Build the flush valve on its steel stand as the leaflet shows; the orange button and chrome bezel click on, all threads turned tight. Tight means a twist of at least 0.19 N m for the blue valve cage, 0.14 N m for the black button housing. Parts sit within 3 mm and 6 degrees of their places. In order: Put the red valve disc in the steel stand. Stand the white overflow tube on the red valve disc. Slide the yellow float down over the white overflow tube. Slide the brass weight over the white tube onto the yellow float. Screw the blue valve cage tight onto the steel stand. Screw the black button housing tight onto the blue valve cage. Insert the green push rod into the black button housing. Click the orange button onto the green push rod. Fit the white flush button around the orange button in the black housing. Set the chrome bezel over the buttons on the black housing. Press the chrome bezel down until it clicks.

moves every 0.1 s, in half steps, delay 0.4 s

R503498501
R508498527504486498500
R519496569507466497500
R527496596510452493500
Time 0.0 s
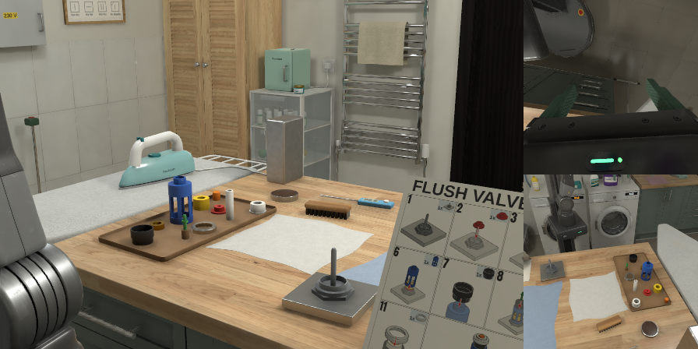C515 R329546489500600500406500535110e403473435

R533496604511450490500
R538494601510450489500
R544494599509450487500
R548494594508450485500
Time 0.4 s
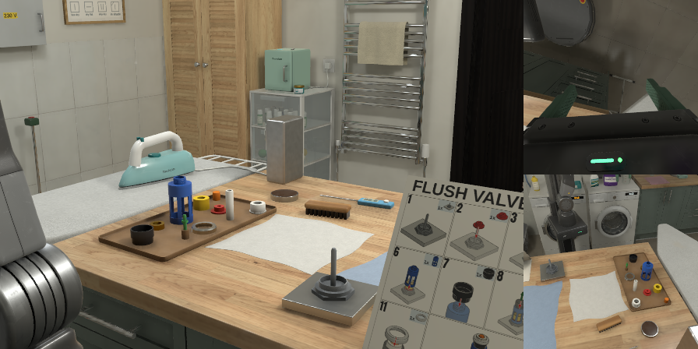C515 R332545501502600505401502515110e401474439

R550494594508450483500
R556494591505452482500
R559494589502452481500
R565494587501452479500
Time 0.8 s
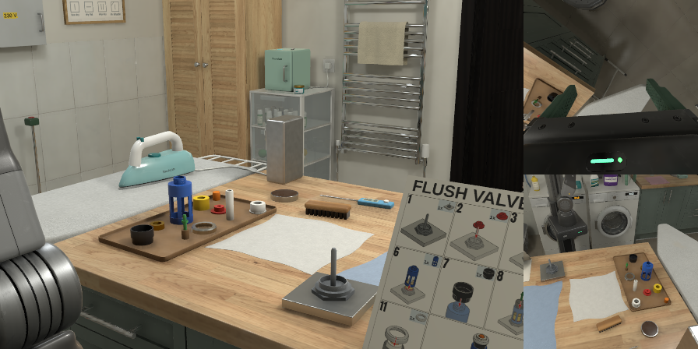C515 R341545522508599513403511479110e397476446

R568494583501454478500
R570494580498456477500
R573494576498456477500
R576494573495456476500
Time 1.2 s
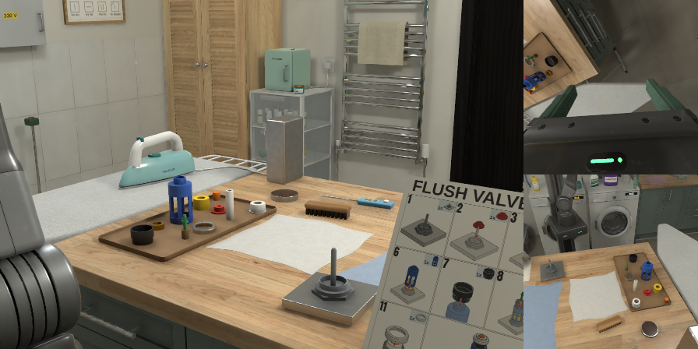C515 R353543542516597519419524447110e395479454

R580492568493456475500
R584494567491456476500
R585494564490458474500
R587494559487460473500
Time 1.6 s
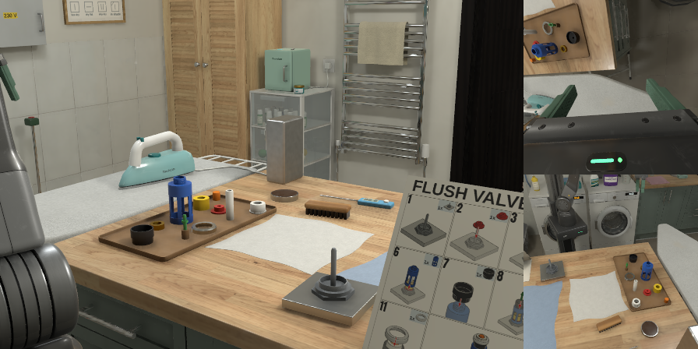C515 R368542558525594523445534423110e395481463

R589494553486460474500
R593492552484460474500
R595492548483462473500
R595494544481464474500
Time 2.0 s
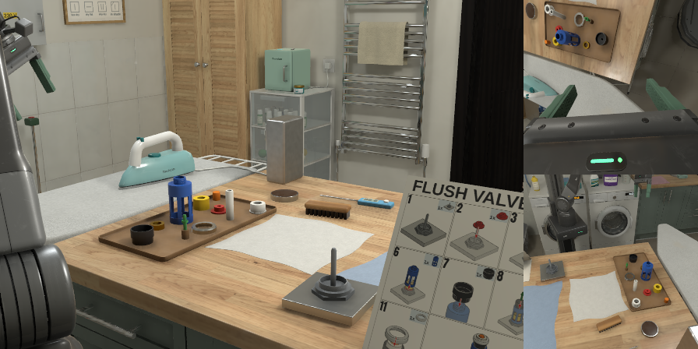C515 R386541572536590524478533408110e397485472

R597492538479464474500
R600492535475464474500
R600492530475466474500
R576496520480474481500
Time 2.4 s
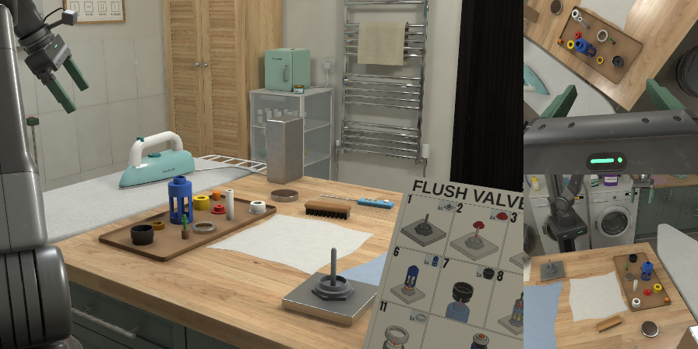C515 R406540583545586524510521403110e400488480

R536496507
hold
hold
hold
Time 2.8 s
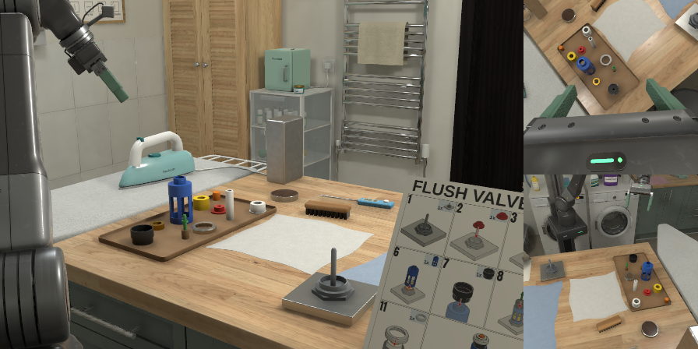C515 R425539590554582521535501406110e405492487

hold
R500498496
R501496493
hold
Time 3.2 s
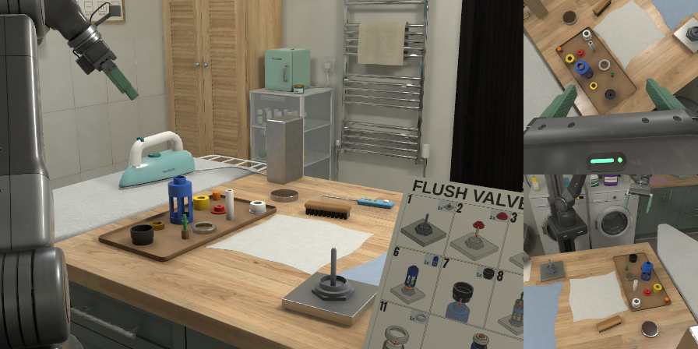C515 R426539591555581521536500407110e405492487

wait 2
B501501500
B507506500
B517514500
B528523500
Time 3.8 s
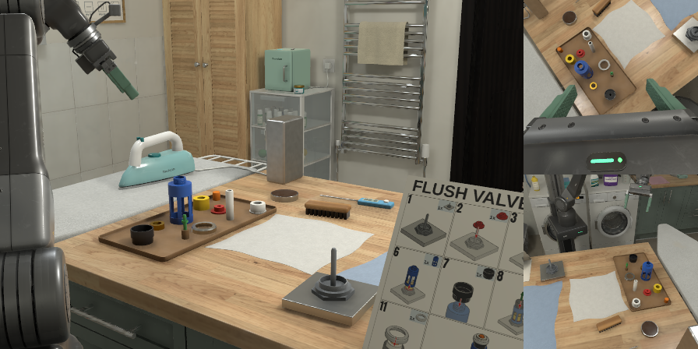C515 R426539590555581521536500407110e405492487

B537531499
B544536499
B547539499
B547539500
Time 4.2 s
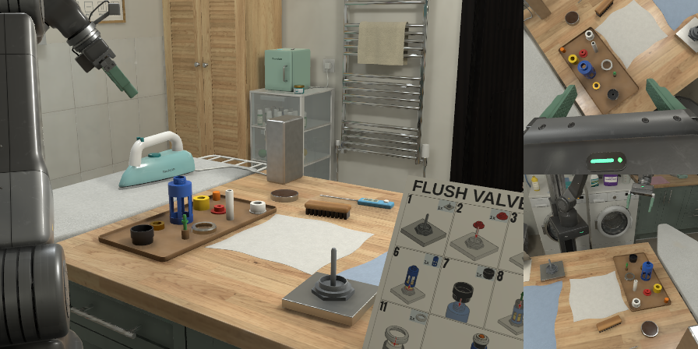C515 R424539597555581521536500407110e403492495

B543536500
B537531500
B529524499
B519516499
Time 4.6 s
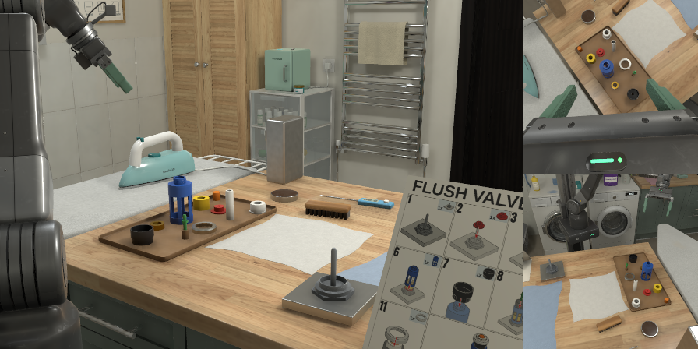C515 R416539622555581521536500407110e395492519

B508507500
hold
hold
hold
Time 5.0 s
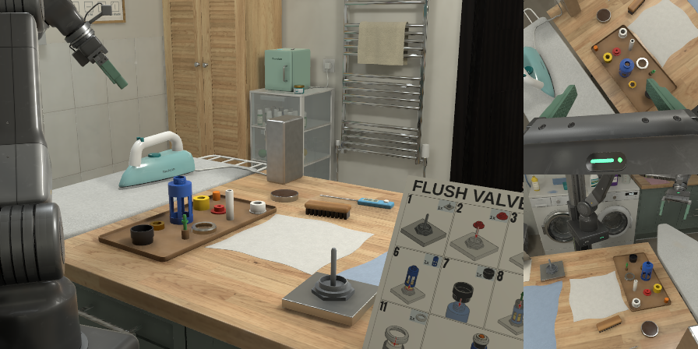C515 R410539638555581521536500407110e389491534

hold
hold
hold
hold
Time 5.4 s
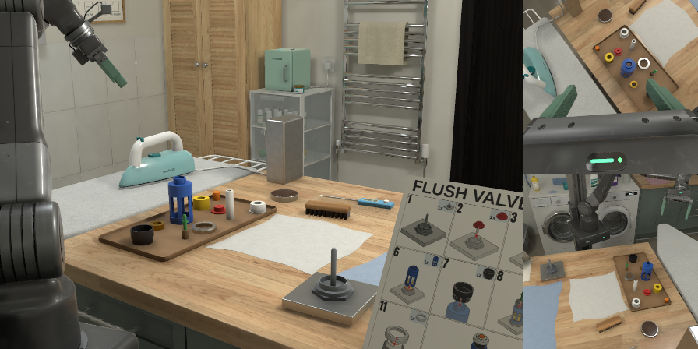C515 R410539638555581521536500407110e389491535

R520518500500506500460
R539542504500512500460
R557564509500518500460
R566572509500522500460
R571580511500524500462
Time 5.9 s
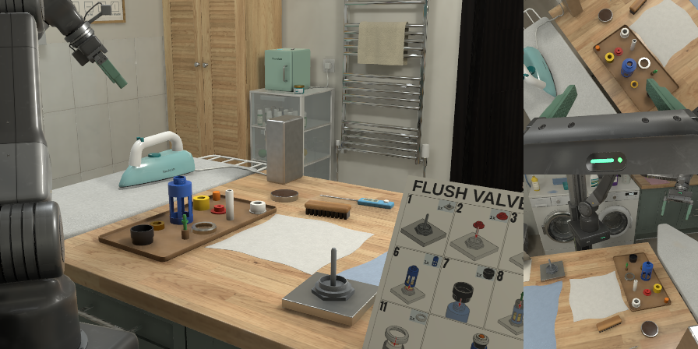C515 R410539638555581521536500407110e389492536

R573580510502524499500
R572578508502524499500
R570578509500524500500
R571578511500524500500
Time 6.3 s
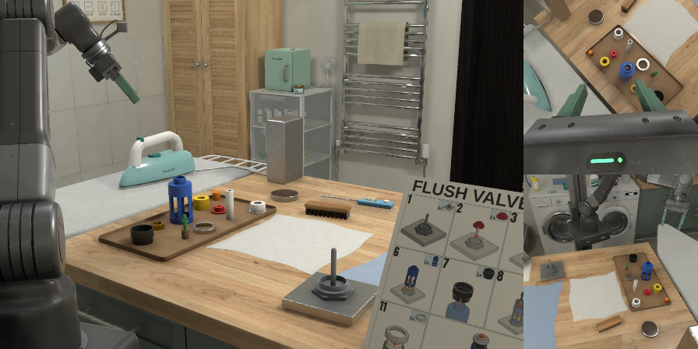C515 R422553640557581512522499402058e393497544

R571580511500524500500
R570580509502524499500
R569580510502524499500
R569578510500524500500
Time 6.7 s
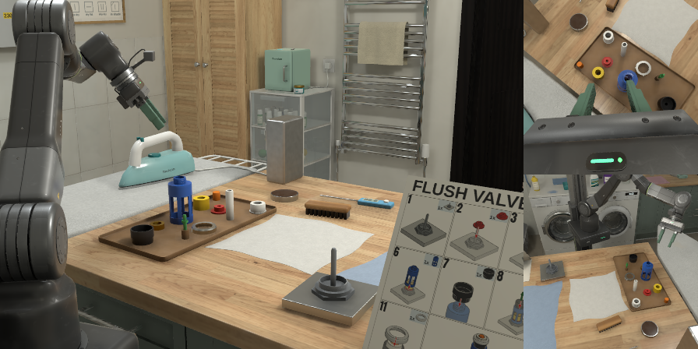C515 R438571643559581502504500400048e399506554

R569578510500524500500
R566580509500522500500
R560578510502520499500
R547572507502514499500
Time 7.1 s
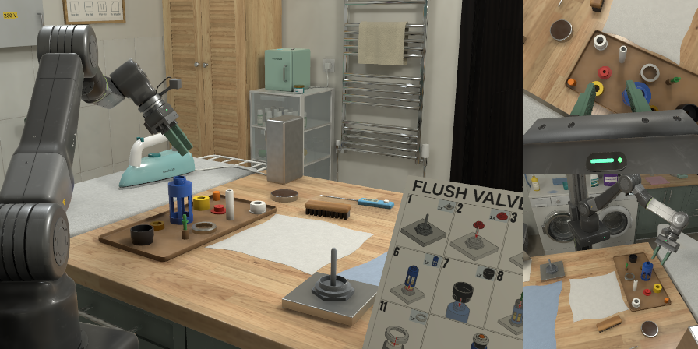C515 R452588646558581492486500401048e406520564

R532564503500510500500
R518548500500506500500
R507534501
R502514499
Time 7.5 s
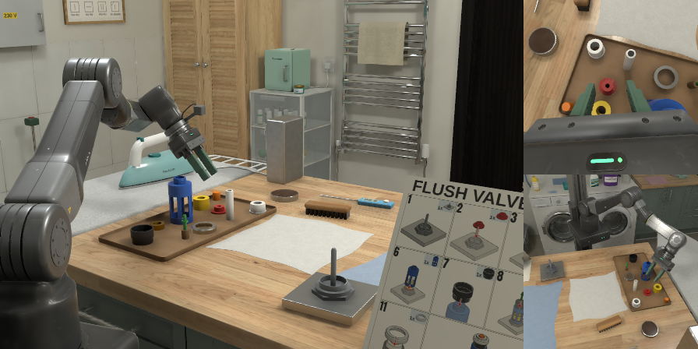C515 R466606648556581483470500404048e414536573

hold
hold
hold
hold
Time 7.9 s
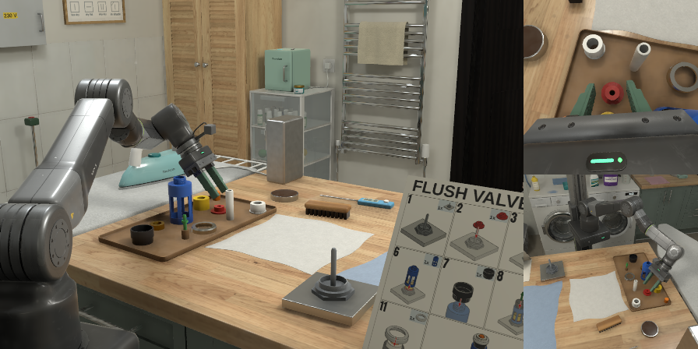C515 R469615649556581480467500406048e415542575

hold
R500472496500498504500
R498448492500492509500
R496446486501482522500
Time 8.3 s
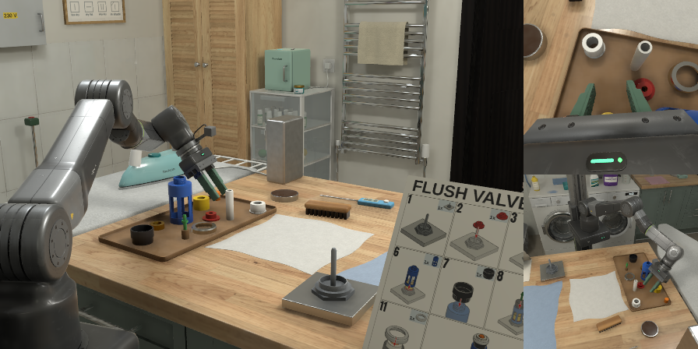C515 R469615649556581480467500406048e415542575

R492464479500470533500
R493478477498464538500
R493486475497464541500
R491488476497464541500
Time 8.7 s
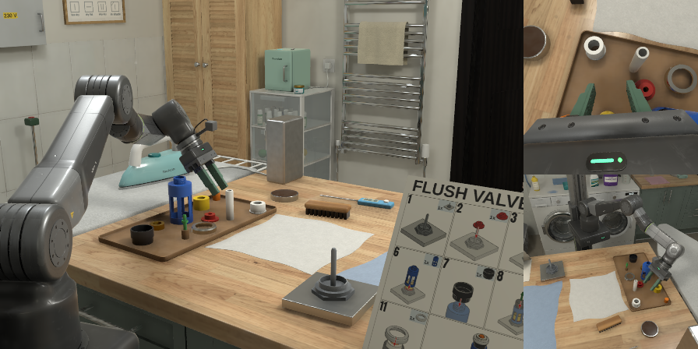C515 R469609648552583483471498404048e416534572

R490486474497464541500
R490488474497464541500
R490492474498464543500
R490506474499466540500
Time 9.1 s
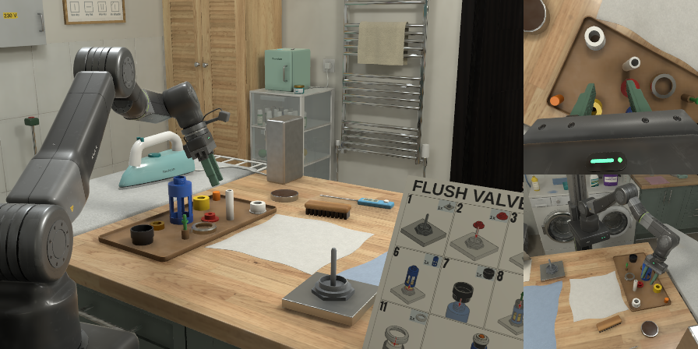C515 R467605644530595492498492400048e421522564

R490524474498468538500
R492546479498474529500
R496558486500484518500
R496550491500492509500
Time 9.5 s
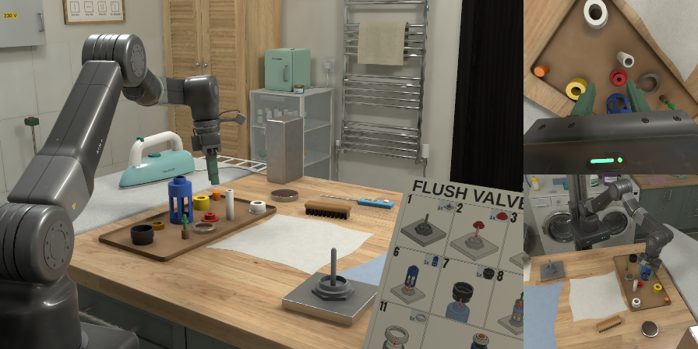C515 R465603639502600495526495404048e428518560

R498534496
R501516497
hold
hold
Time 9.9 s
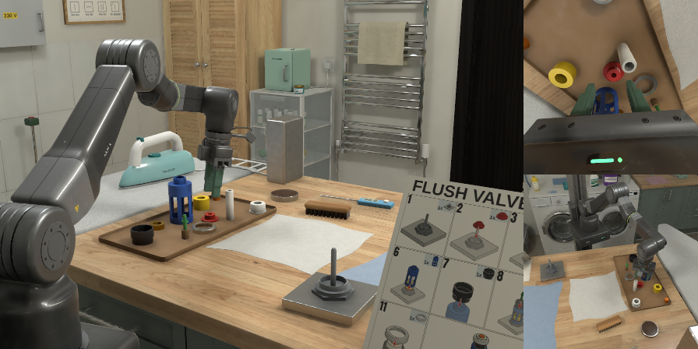C515 R464613635485599493542500409048e433523562

hold
hold
hold
R497498499
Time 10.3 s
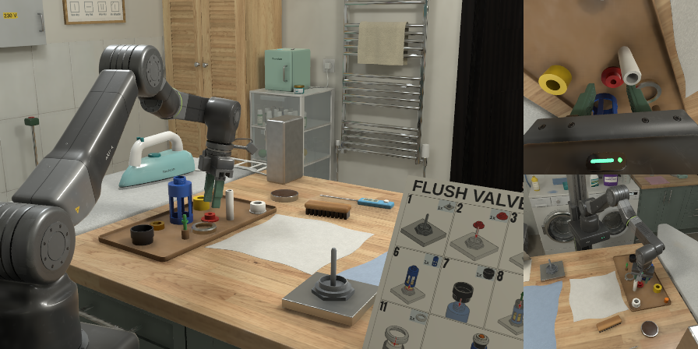C515 R464617635484598493543500410048e433524563

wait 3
R497498495500512500500
R497498493500524500500
R498496490500524500500
R498496492500518500500
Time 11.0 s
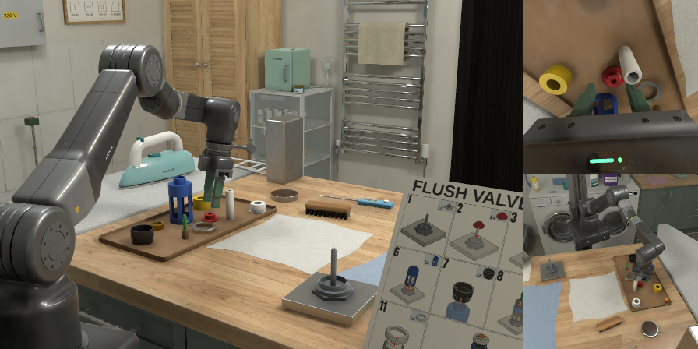C515 R463617635484598493543500410048e433524563

R498498496500510500500
R499500498500504500500
hold
hold
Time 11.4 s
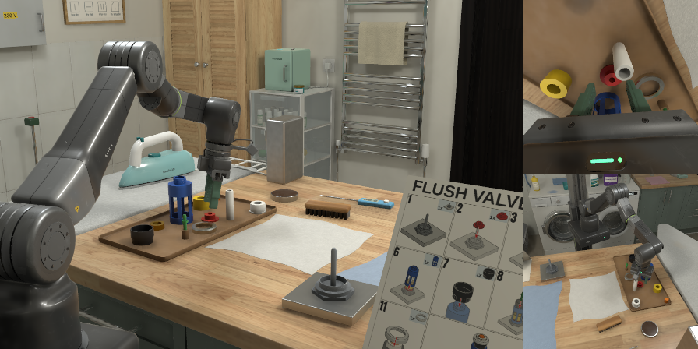C515 R463616634483598495528500404048e433521561

R496514495
R493530494
R494532496
R496524497
R499512498
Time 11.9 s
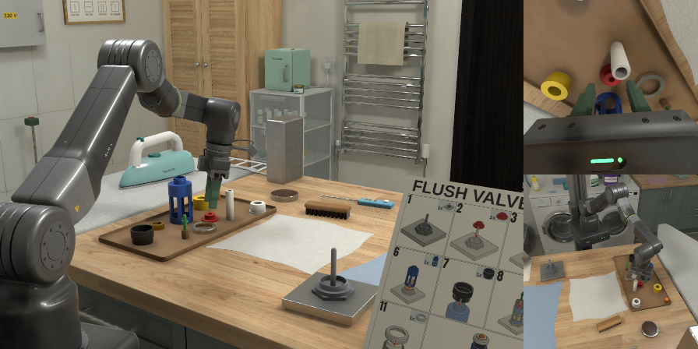C515 R463617634483598496526500403048e433521561

R499504498
hold
hold
R499498498500500500477
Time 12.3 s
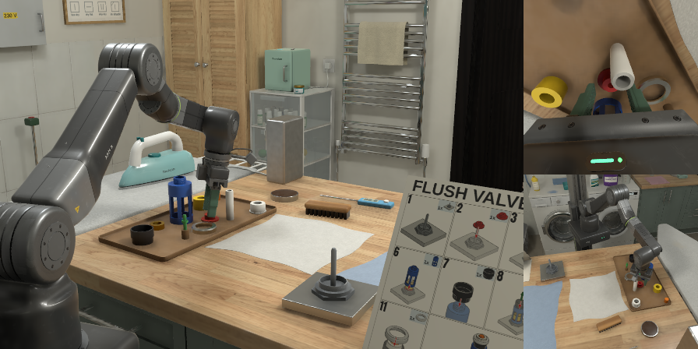C515 R462623633483598495526500404048e433523563

hold
hold
hold
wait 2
R501494497502500499497
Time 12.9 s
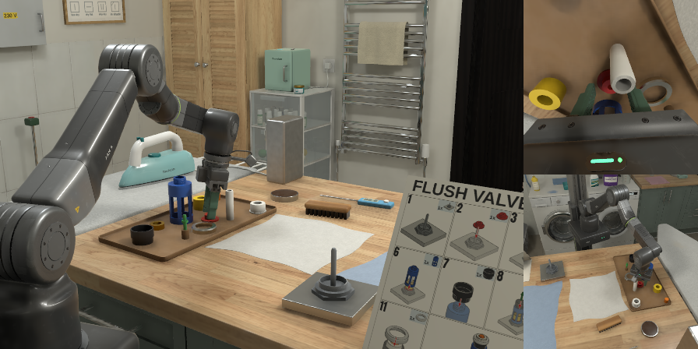C515 R462623633483598495526500404047e433523563

R501470497
R501442497500500500500
R503416492
R508404483
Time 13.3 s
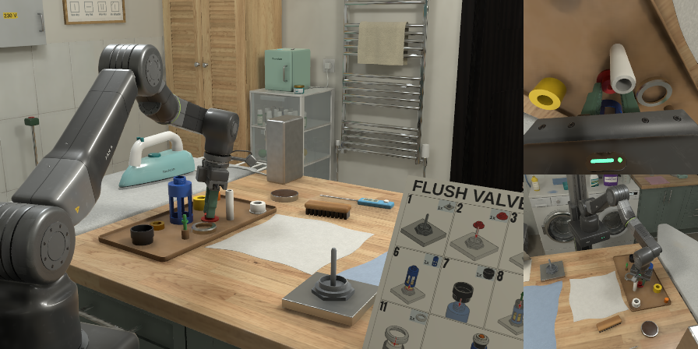C515 R462623633483598496526500404027e433523562

R522408461500502500500
R533424438
R544450420500502500500
R550470410500504500500
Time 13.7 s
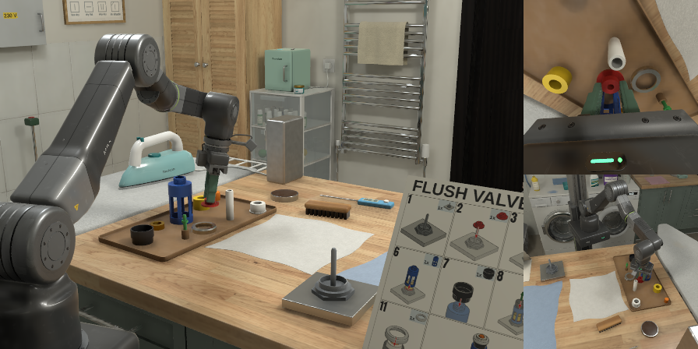C515 R463608632483598496526500404027e432516557

R553484406
R552486405500504500500
R552486405
R552486405497504499500
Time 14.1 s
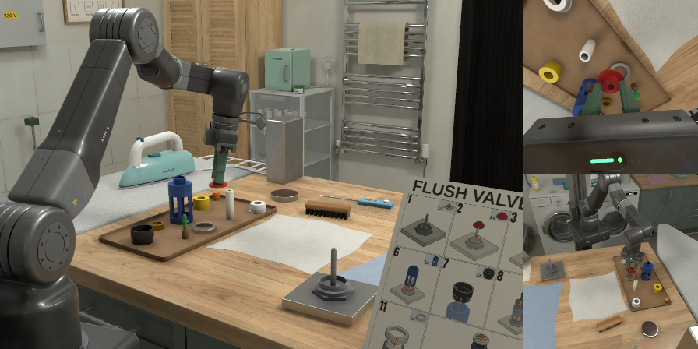C515 R472596616483598496524501403027e435504546

R552486405
R551486407500502500500
R551486406500504500500
R551488405
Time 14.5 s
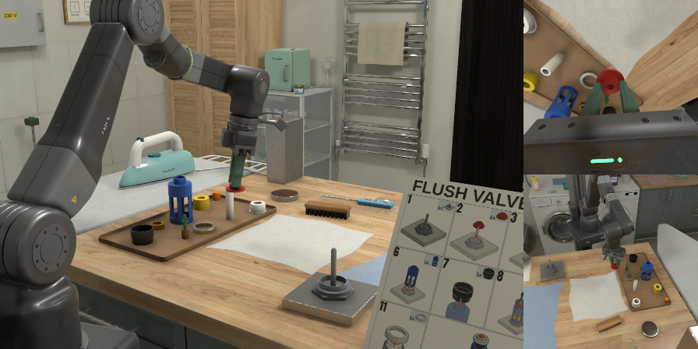C515 R483593596483598497521500402027e439496534

R551486405499504498500
R552486405
R552488405500504500500
R551492407
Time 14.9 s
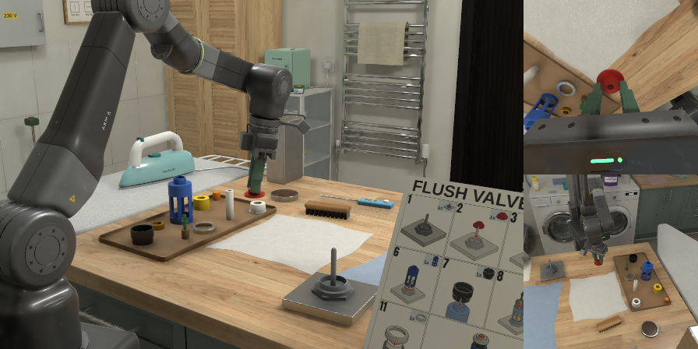C515 R495591576483598497519500402027e443490523

R551492407497502499500
R551494405497502499500
R551496405500504500500
R551496405
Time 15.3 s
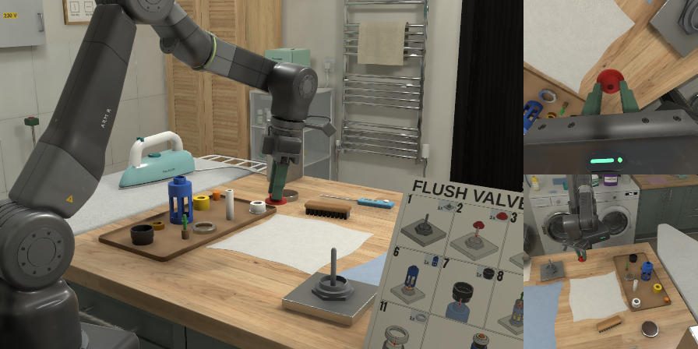C515 R506589557483598498517501401027e447487514

R551498405499502498500
R549500411499502498500
R541506423
R533510438500502500500
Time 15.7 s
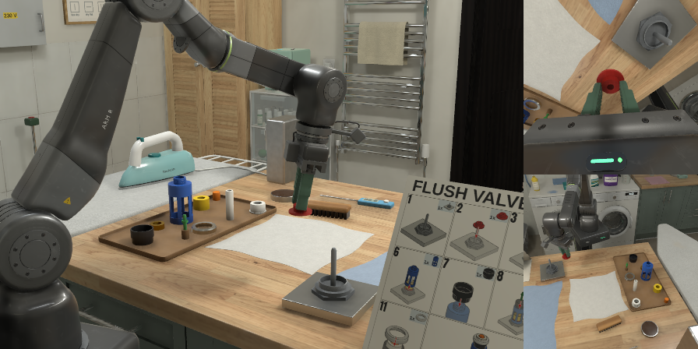C515 R517588537482598498514501401027e452487506

R521516459
R509520478
R500514491
hold
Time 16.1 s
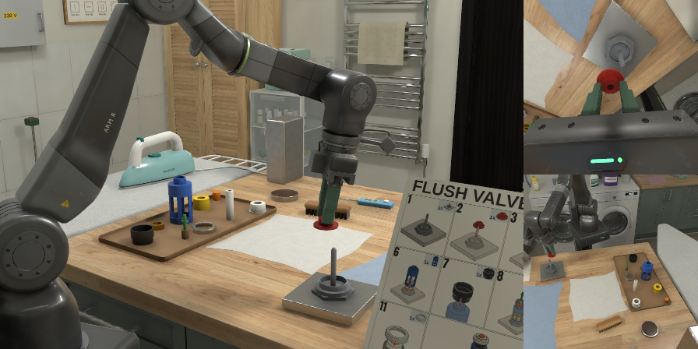C515 R527589520483598498513501401027e458488500

R497498499499500498500
hold
hold
R498506501
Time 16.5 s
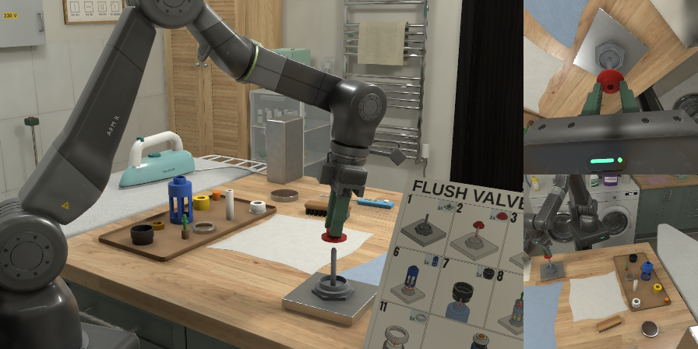C515 R528592517483598498513500401027e460489499

R496516502
R496522502
R496522502
R498524501
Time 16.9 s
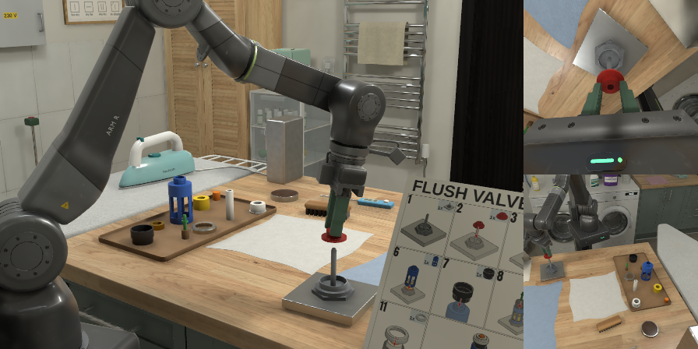C515 R528593517483599498513500401027e460489499

R497526499
R497536499
R497548499
R497558499
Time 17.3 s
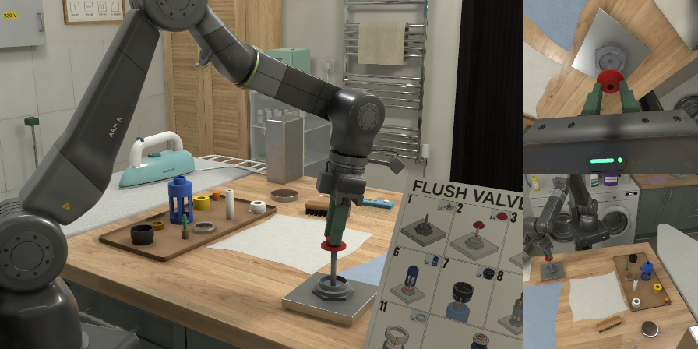C515 R528598518483599498513500401027e462491501

R497556499
R497546499
R497532499
R497516499
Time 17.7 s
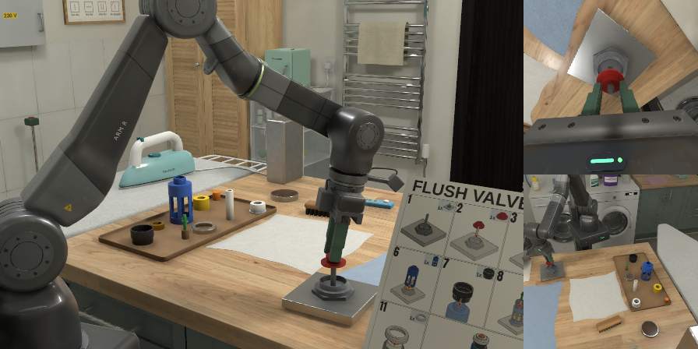C515 R528608518483599498513500401027e466494503

hold
hold
hold
hold
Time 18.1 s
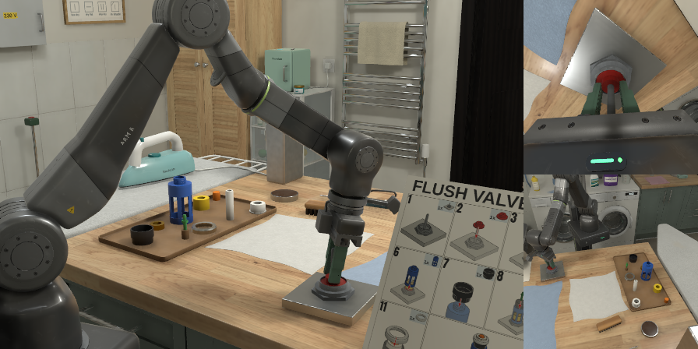C515 R528616518483599498513500401027e469497504

R497498499500500500513
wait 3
R497482499
R497456499
R497426499
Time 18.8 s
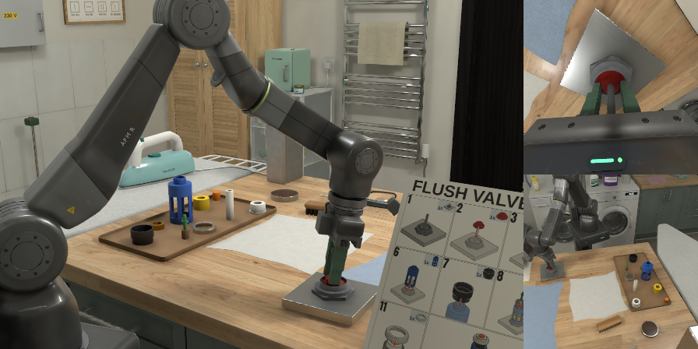C515 R528616518483599498513500401040e469497504

R498402501
R491402518503496496500
R476424547505490491500
R462454575507486488500
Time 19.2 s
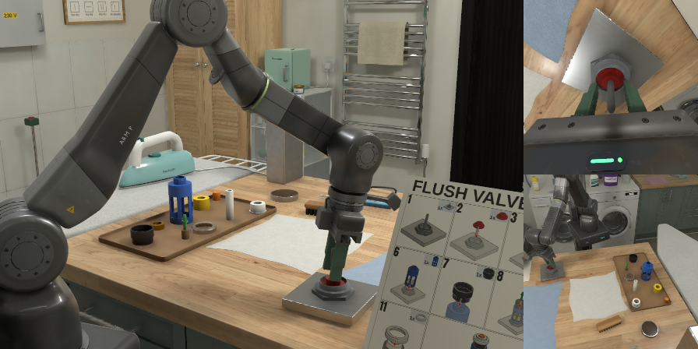C515 R528610518483599498513500401040e466494502

R455482592510482484500
R452500600512480483500
R450504601512478483500
R450504601511478481500
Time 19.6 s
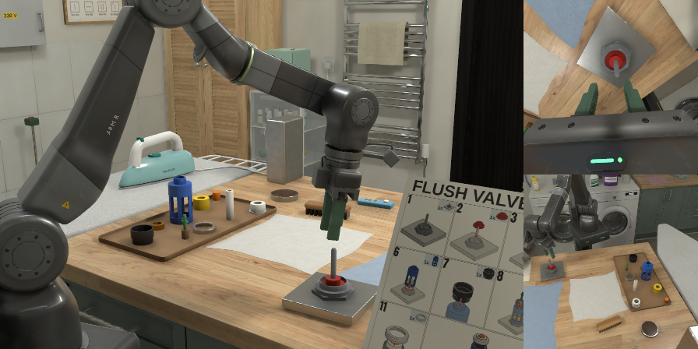C515 R525592524487599499518502402040e454487502

R450504601511480481500
R450504601512480483500
R452502600514480482500
R450502601513478481500
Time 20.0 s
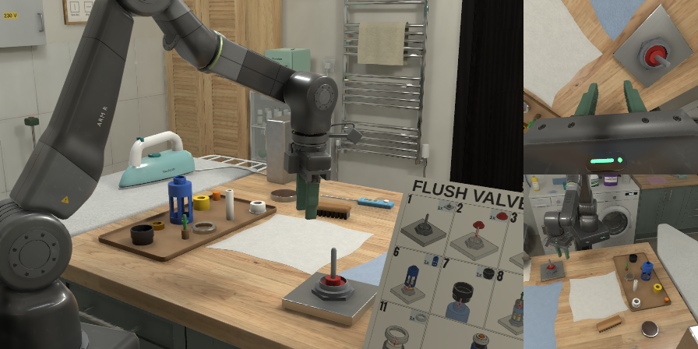C515 R515592545499600506533506406040e444484507

R451502603513478481500
R450502601512480483500
R452502600512480483500
R450502601511478481500
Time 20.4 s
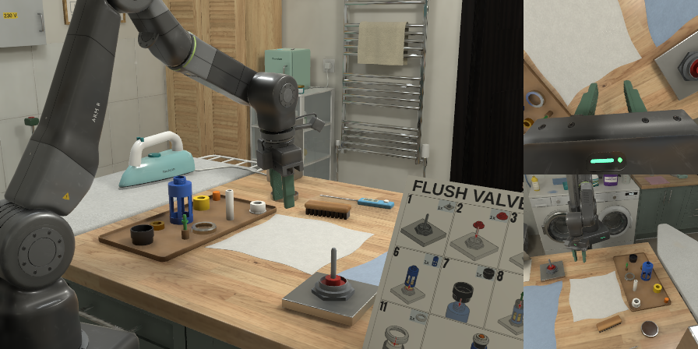C515 R505593567511598515548508412040e437483513

R450502601511478481500
R450502601514480482500
R450502601514480482500
R450502601512478483500
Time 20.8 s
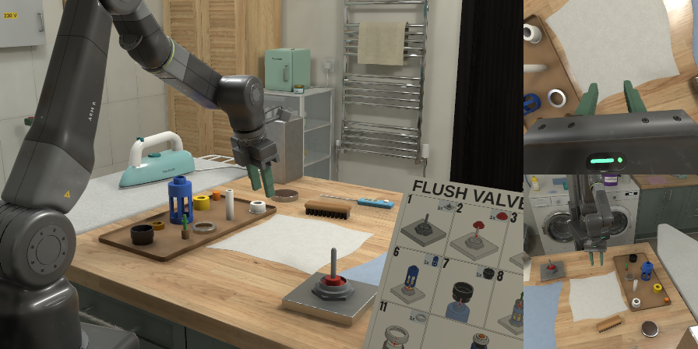C515 R495594589521594526562508422040e431485520

R451500598512478483500
R456504589512482483500
R462512575509484487500
R474518552506488490500
